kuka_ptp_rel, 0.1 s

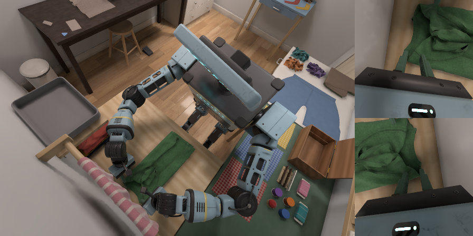R joints 92 19 -59 72 69 -76 -54, 643 -64 823, 18 41 -89, 97 6 23, 29. L joints 98 25 -73 77 75 -67 -40, 635 75 819, 22 -39 -90, -98 -8 -20, 31. Torso joints 374. Base. Camera 632 113 1709, -42 -24 -87, -70 71 14

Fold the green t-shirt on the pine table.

R: PTP_REL {A1 0.30, A2 -0.63, A3 0.03, A4 -1.41, A5 0.28, A6 -0.14, A7 -0.64}
L: PTP_REL {A1 0.01, A2 -0.48, A3 0.06, A4 -1.07, A5 0.24, A6 0.06, A7 -0.63}
